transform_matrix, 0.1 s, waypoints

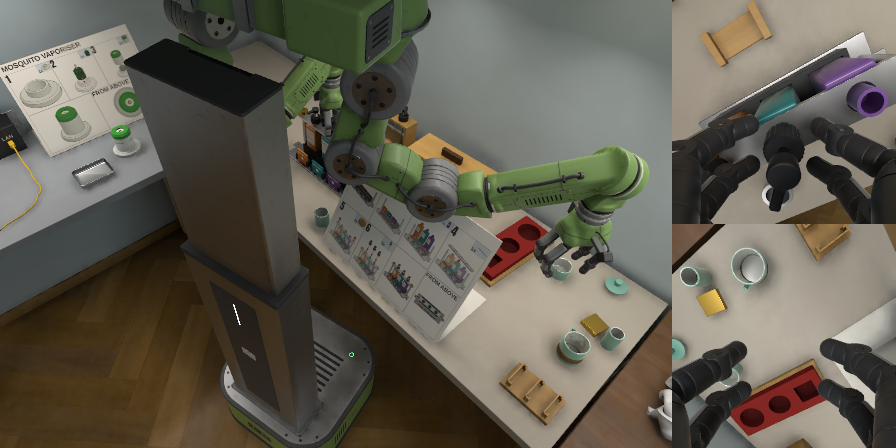R 228 -579 236, 0 0 -100, -65 76 0, 56, tips 18 -36 146, 18 36 147, -18 36 147, -18 -36 146. L 417 138 158, 0 0 -100, -70 -71 0, 38, tips 18 27 147, 18 -27 147, -18 -27 147, -18 27 147. Base. Camera -528 -538 1039, 54 38 -75, 57 -82 -1
right matrix: -0.760 -0.650 0.002 0.228 -0.650 0.760 0.003 -0.579 -0.004 0.001 -1.000 0.236; gripper: 0.056; thumb: 0.018 -0.036 0.146; index: 0.018 0.036 0.147; middle: -0.018 0.036 0.147; ring: -0.018 -0.036 0.146
left matrix: 0.709 -0.705 -0.002 0.417 -0.705 -0.709 0.003 0.138 -0.003 -0.001 -1.000 0.158; gripper: 0.038; thumb: 0.018 0.027 0.147; index: 0.018 -0.027 0.147; middle: -0.018 -0.027 0.147; ring: -0.018 0.027 0.147
base: 0.000 0.000 0.000

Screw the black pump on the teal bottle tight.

right matrix: -0.760 -0.650 0.002 0.228 -0.650 0.760 0.004 -0.579 -0.004 0.002 -1.000 0.236; ring: -0.018 -0.037 0.146
left matrix: 0.707 -0.707 0.002 0.417 -0.707 -0.707 0.001 0.138 0.001 -0.002 -1.000 0.158; thumb: 0.018 0.026 0.147; index: 0.018 -0.026 0.147; middle: -0.018 -0.026 0.147; ring: -0.018 0.025 0.147
